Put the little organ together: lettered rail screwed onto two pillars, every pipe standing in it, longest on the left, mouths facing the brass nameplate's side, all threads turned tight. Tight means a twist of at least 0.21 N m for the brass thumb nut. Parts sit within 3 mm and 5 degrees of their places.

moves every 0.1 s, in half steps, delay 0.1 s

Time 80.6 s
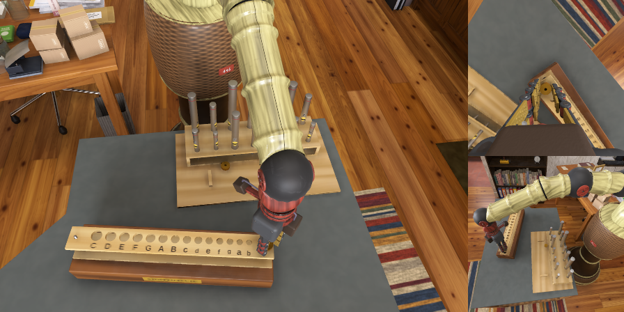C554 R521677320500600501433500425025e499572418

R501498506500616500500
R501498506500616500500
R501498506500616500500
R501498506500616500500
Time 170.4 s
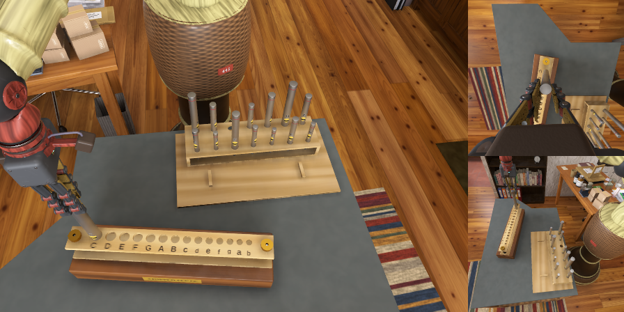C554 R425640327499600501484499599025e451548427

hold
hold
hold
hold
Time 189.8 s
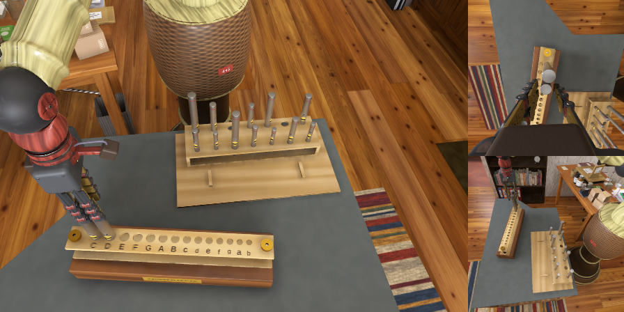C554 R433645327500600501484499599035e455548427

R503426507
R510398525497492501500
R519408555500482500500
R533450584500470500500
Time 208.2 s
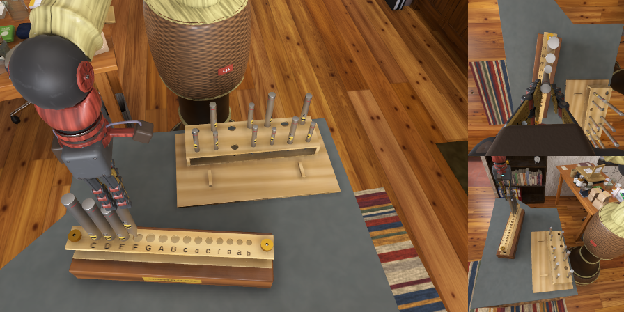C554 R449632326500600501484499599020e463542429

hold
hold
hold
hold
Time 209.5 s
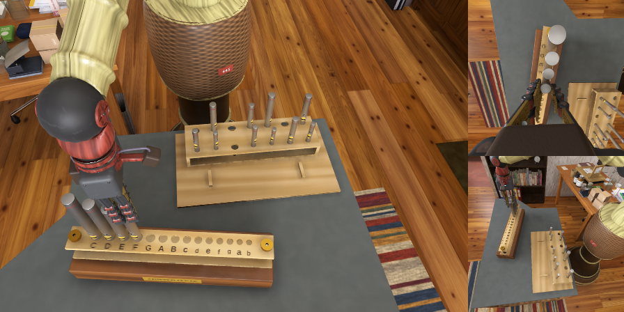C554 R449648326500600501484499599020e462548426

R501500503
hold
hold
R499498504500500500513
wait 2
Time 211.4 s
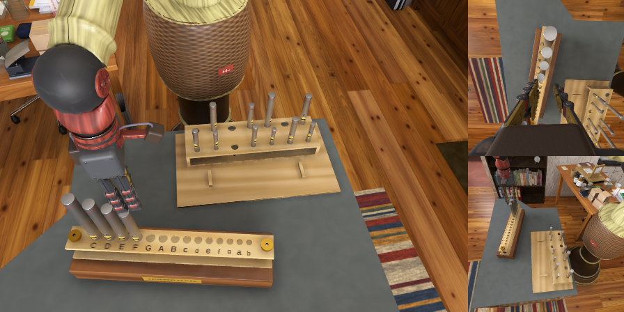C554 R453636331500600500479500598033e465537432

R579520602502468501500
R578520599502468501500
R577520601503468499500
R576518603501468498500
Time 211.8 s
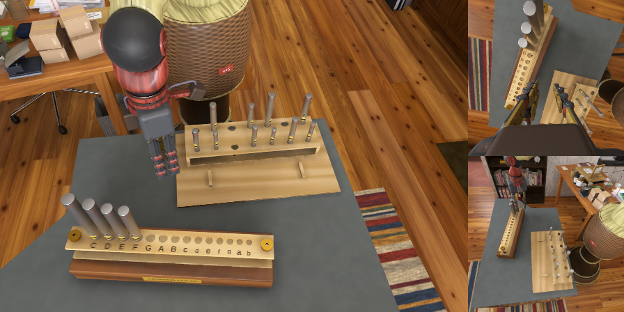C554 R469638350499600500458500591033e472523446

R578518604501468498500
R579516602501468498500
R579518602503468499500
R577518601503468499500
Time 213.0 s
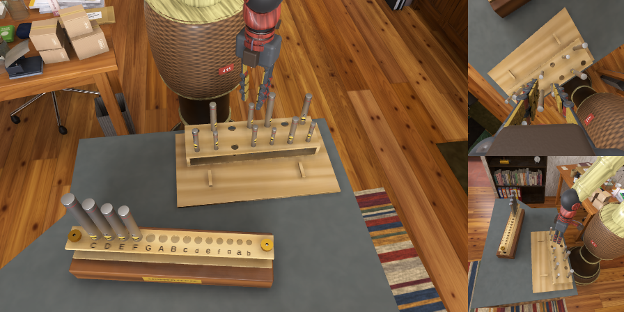C554 R517652412499600500410499543033e491506480

R559518575503476499500
R544520557502482497500
R522522531502490497500
R507520512
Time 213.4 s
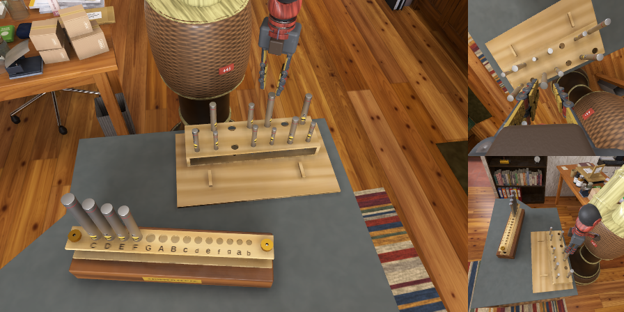C554 R529656427498600500404499527033e496506486

R500510500
hold
hold
hold
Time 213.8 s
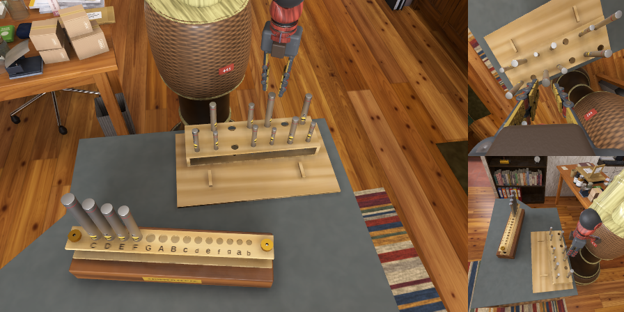C554 R531659429499600501403499525033e498507484

hold
R498498499
R495498497
hold
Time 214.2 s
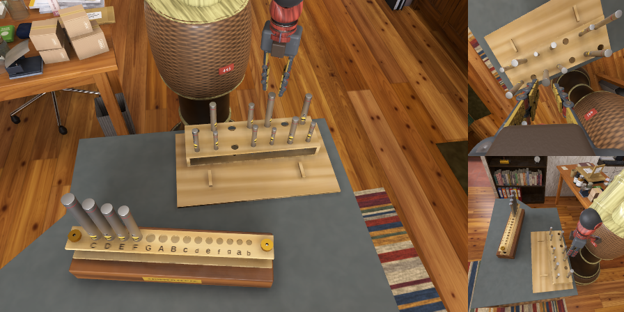C554 R531659429499600501403499526033e498507484

hold
hold
R497512501
R497528501
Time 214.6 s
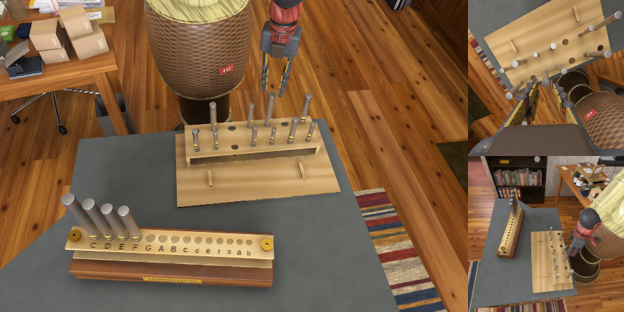C554 R530659429499600501403499526033e497507484

R497538501
R498534499
R496520502
R496504502
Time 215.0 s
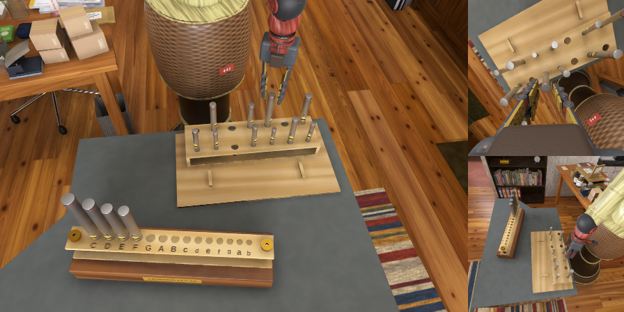C554 R530667428499600501403499526033e500511480

hold
R497496501498500499467
hold
hold
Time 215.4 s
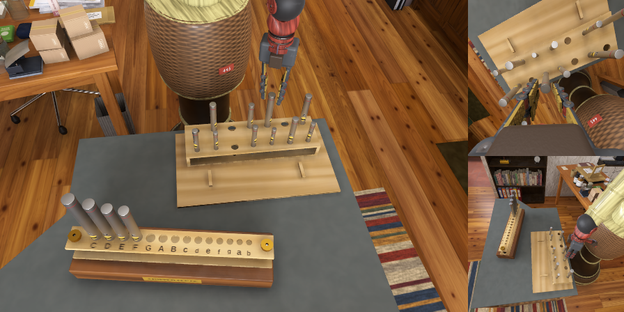C554 R530667428500600500403500526033e500511479

hold
hold
hold
hold
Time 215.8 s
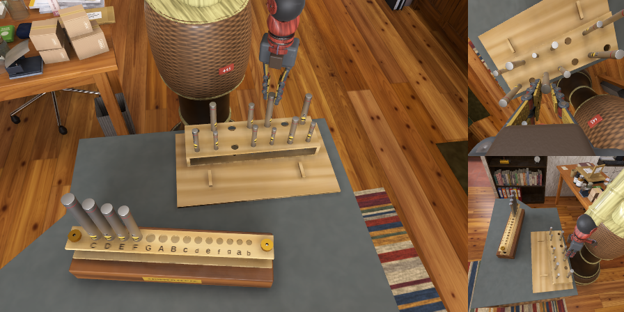C554 R530667428500600500403500526020e500511479

hold
hold
hold
hold
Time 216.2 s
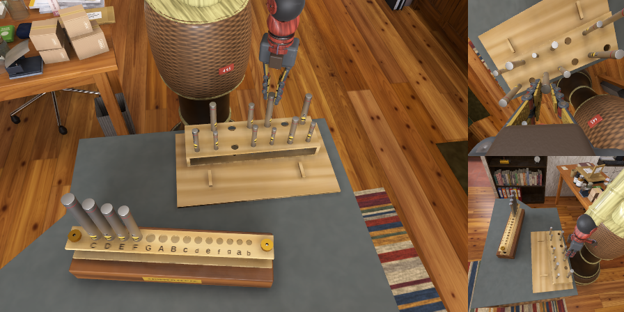C554 R530667428500600500403500526019e500511479

hold
R496460502
R496420502
R497382501
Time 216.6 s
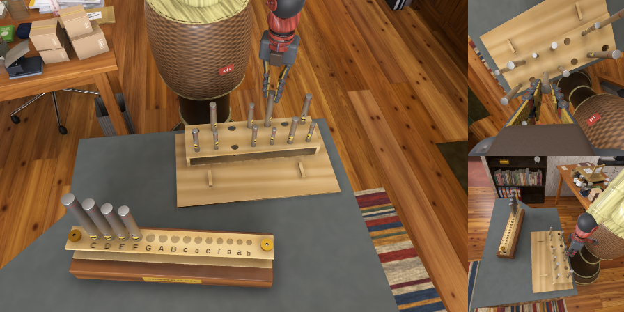C554 R530663428500600500403500525019e499510481

R493370496502502501500
R480368475502508501500
R464382453502514501500
R445416423500524500500
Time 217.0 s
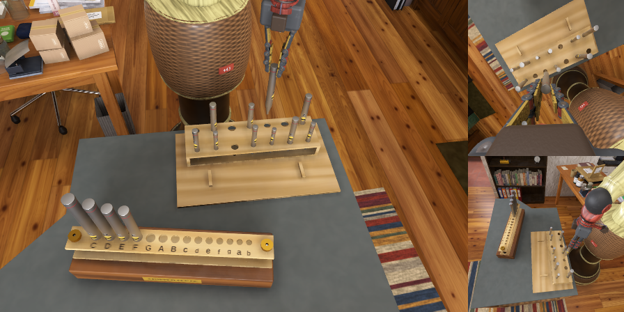C554 R528637426500600500404500529019e491500494

R431452402500532500500
R419482390502536501500
R416494387499536502500
R416500387498536503500
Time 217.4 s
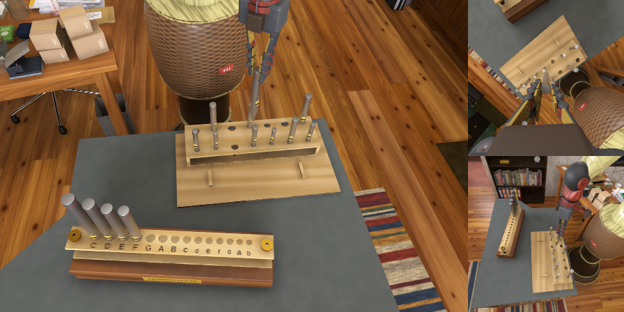C554 R516629409501600501411500546019e487500489

R417500390498536503500
R417500390499536502500
R417500390497536501500
R416500387496536502500
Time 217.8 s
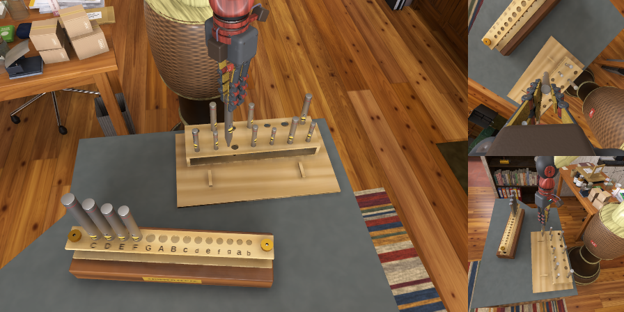C554 R498630383500600502428499569019e484505473

R418502388496536502500
R419502390497536501500
R419502390497536501500
R419500390499536502500
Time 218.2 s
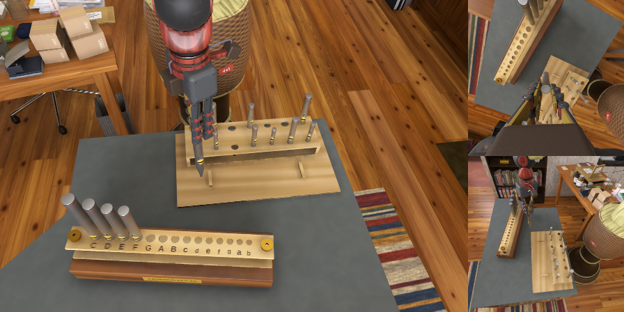C554 R483630363500600501445499583019e478514457

R419500390499536502500
R422502393496536502500
R425502400496534502500
R435504417496530502500
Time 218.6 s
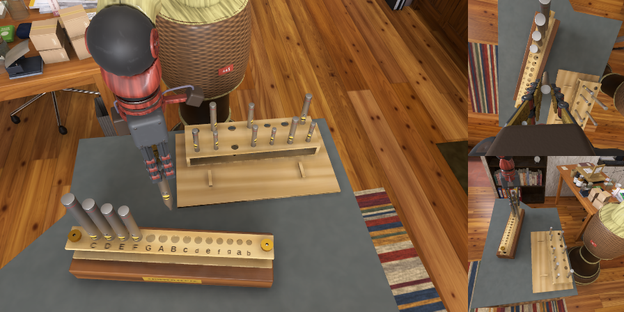C554 R465631337500600502471498596019e471528439

R452508435497522501500
R472514462497514501500
R490516486
R498510499
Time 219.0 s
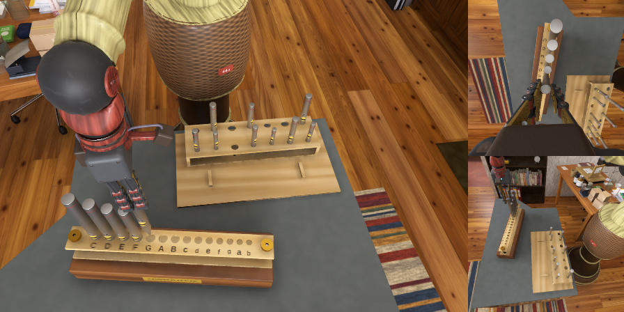C554 R456634325500600501484499599019e466542428

hold
hold
hold
hold
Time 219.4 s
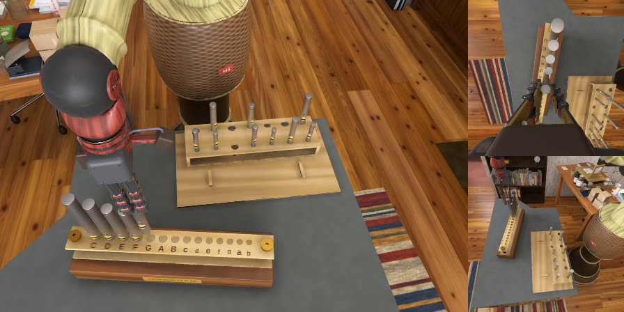C554 R456636325500600501484499599019e466543428

R501496506
R503496507
hold
hold
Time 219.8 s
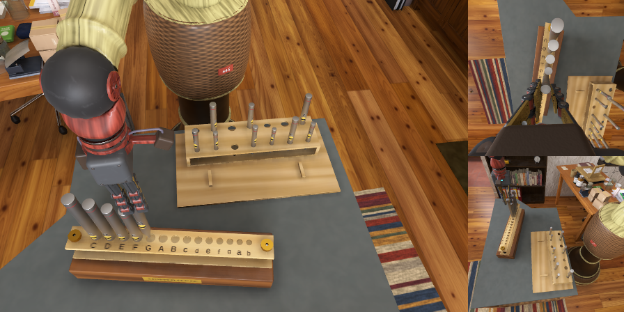C554 R456636325500600501484499599019e466543428

hold
R501512506
R501530506
R501550506
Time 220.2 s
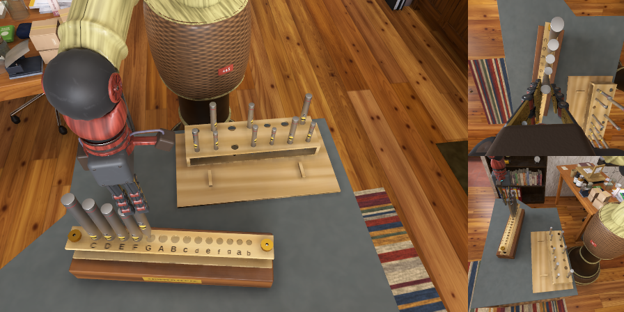C554 R456638326500600501484499599019e466543428

R501554503
R501550503
R501538503
R501528506
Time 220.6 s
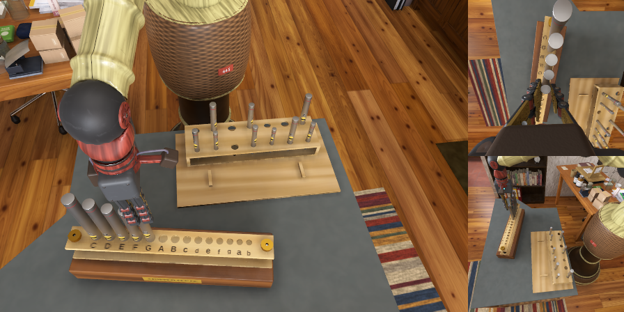C554 R456649325500600501484499599019e466547426

R501522506
R502512504
hold
hold
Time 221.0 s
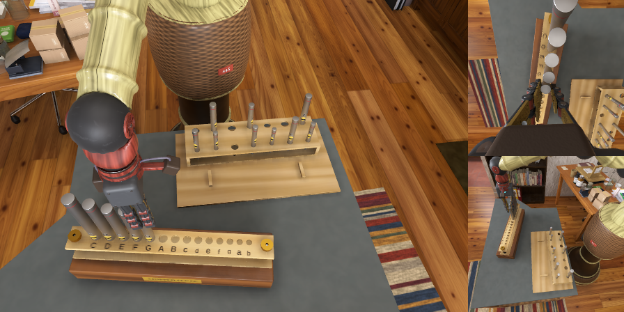C554 R456653326500600501484499599019e466549425

hold
R501498503500500500513
hold
hold
hold
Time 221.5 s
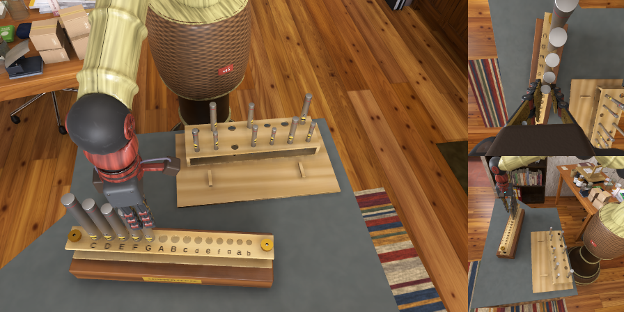C554 R456653325500600501484499599019e466550425

hold
hold
hold
hold
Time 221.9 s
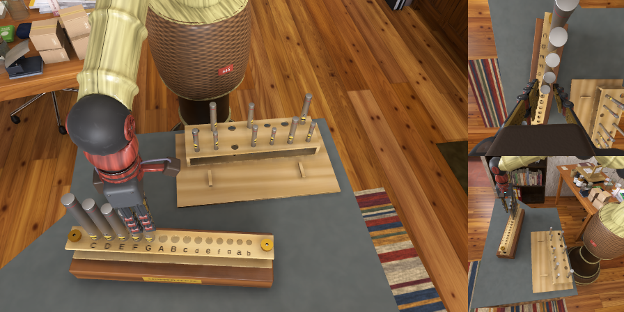C554 R456654325500600501484499599032e466550425

hold
hold
hold
R501494506
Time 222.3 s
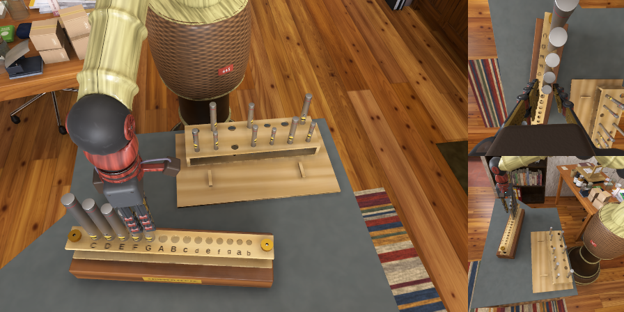C554 R456654325500600501484499599032e466550425

hold
hold
hold
hold
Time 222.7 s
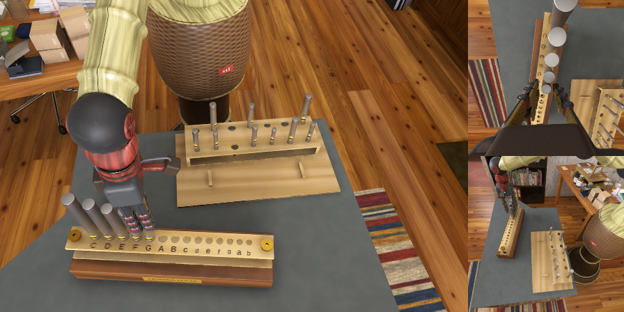C554 R456653326500600501484499599032e466549425

R501460503
R503424507
R517396521
R538406544
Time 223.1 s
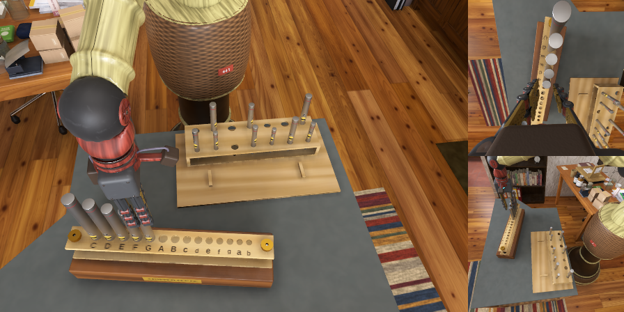C554 R457644326500600501484499599032e466546427

R563442565500502500500
R581486584
R589518594503502499500
R590522593503504499500
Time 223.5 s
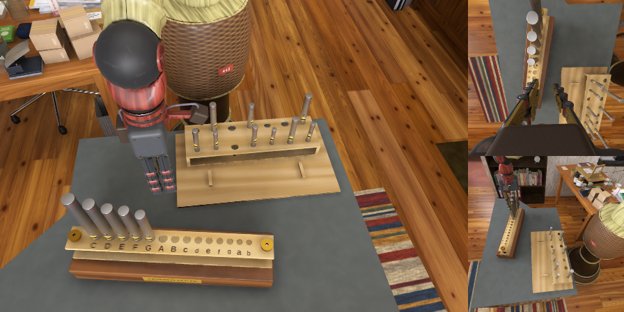C554 R470636340499600500485500599032e472531437

R588524592
R589522594501502498500
R589522594501502498500
R589522594
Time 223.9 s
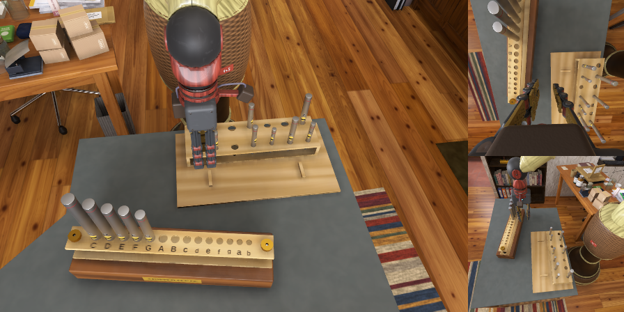C554 R488641358499600501487499599032e480521449

R590522593502502497500
R590522593502502497500
R589522594503504499500
R589522594
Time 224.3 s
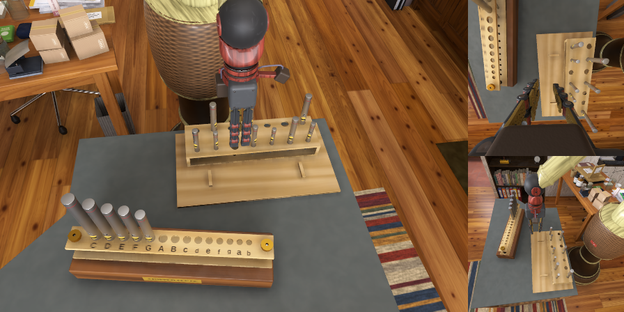C554 R505646374500600501488499599032e488516458

R589524594501502498500
R587524593502502497500
R587522593
R588522592501502498500
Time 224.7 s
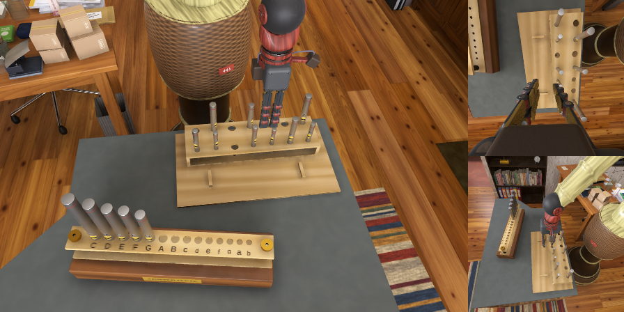C554 R525652396500600502490498600032e495513467

R588524592501502498500
R588524592502504497500
R585522589
R579520583
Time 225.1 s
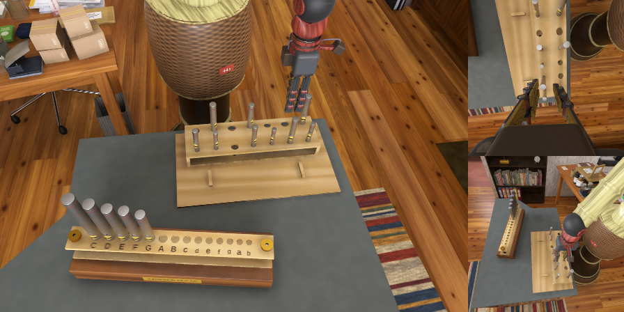C554 R544658414500600502492498600032e504512474

R566516570501502498500
R552514556
R535508538
R521502523502500497500
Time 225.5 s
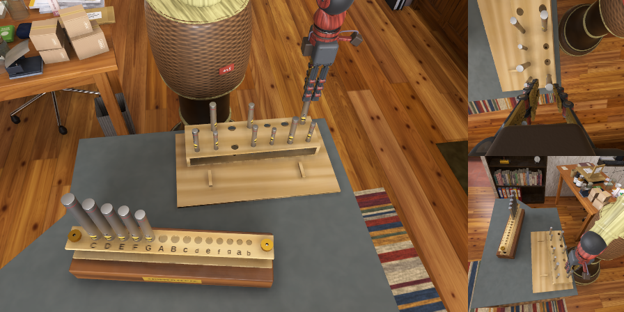C554 R557661428500600502493498600032e511513479

R508498510
R501498503
hold
hold
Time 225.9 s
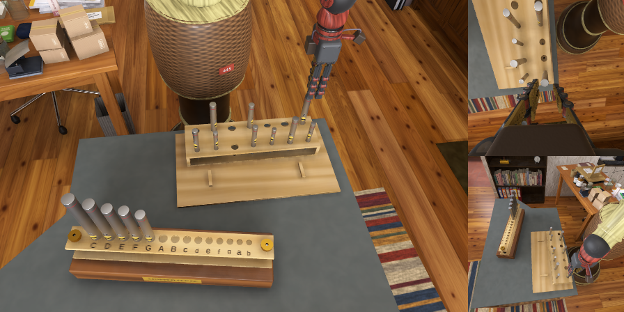C554 R559662430501600502493498600032e512513480

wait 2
R496496499
R494496498
Re510500485
hold
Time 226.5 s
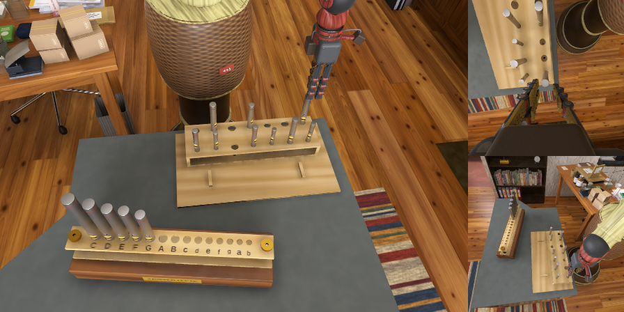C554 R559662430501600503493497600032e512513480

hold
R497498501
R497504501
R497518501
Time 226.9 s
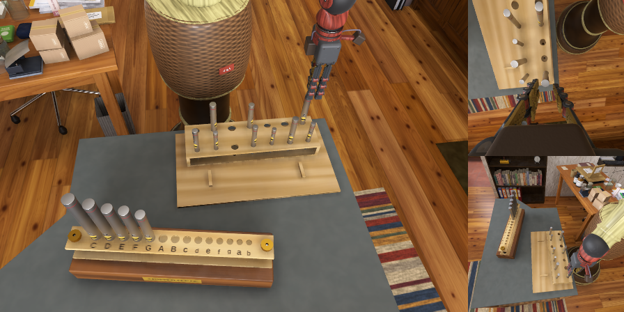C554 R559662429501600503493497600032e513513479

R497530501
R497536501
R497530501
hold
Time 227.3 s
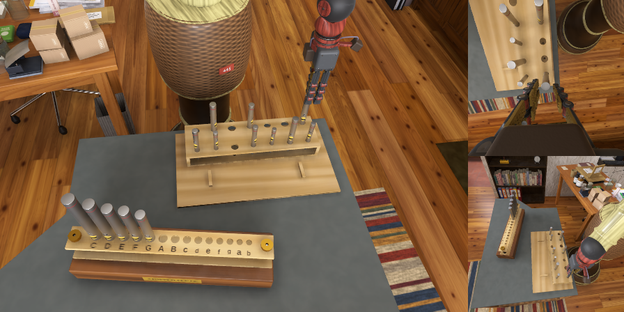C554 R559668429501600503493497600032e515516477

hold
R494494501500500500468
hold
R498498499
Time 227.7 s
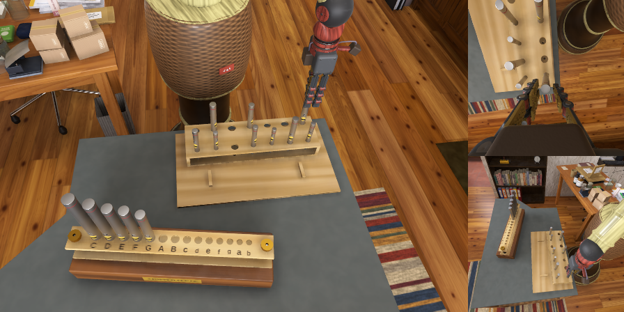C554 R559670430501600503493497600032e516517476

hold
hold
hold
hold
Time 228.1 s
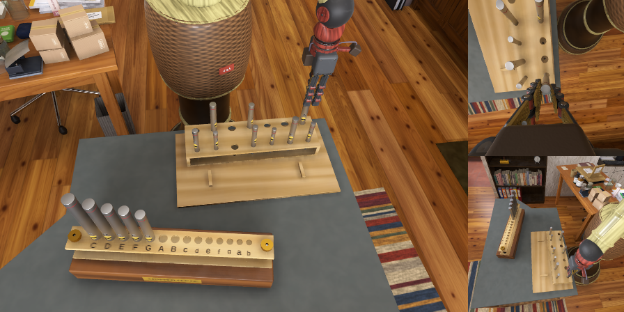C554 R559670429501600503493497600019e516517476

hold
hold
hold
hold
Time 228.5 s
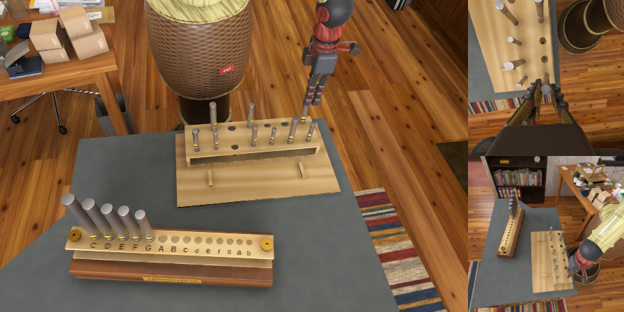C554 R559670429501600503493497600018e516517476

hold
R497462501
R497426501
R496388502
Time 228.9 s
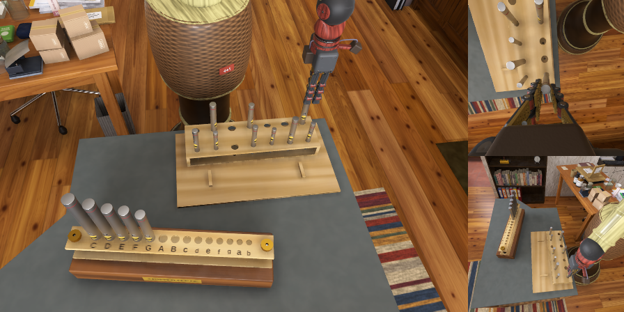C554 R559666429501600503493497600018e515516477

R493376503
R492366495
R485372483
R464388460
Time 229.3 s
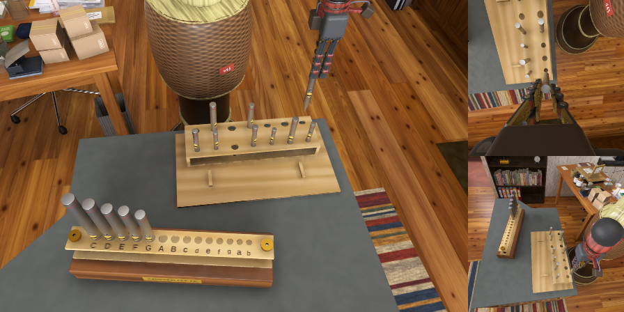C554 R558641429502600502493498600018e505505487

R443412438501498503500
R424448419
R415480408499498502500
R409502402499498502500
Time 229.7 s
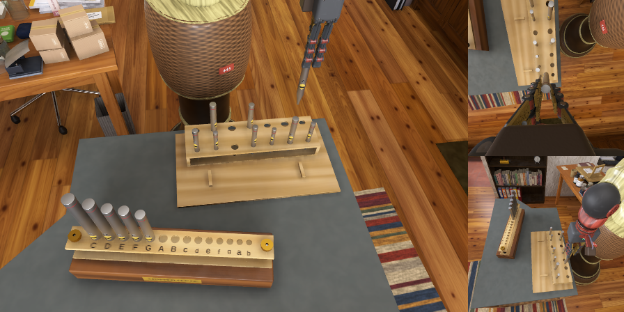C554 R546626416501600503493497600018e497500489

R409508402
R408510403498496503500
R410510405496496502500
R410512405
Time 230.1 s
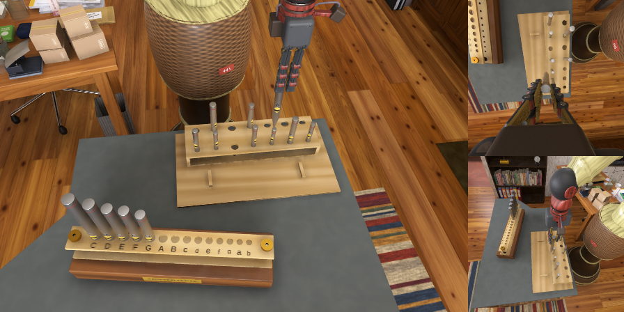C554 R528628396501600503490497599018e494503479

R408512403497498501500
R408512403
R409512402496496502500
R410512405
